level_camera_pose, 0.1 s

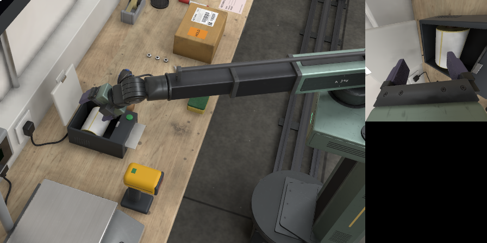R -164 1173 969, -66 72 20, 72 69 -11, 85. Camera 2213, 7 78 62, 100 -10 0
R459793492434572520572569489085

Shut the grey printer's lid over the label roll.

R459786492422557524561578513077
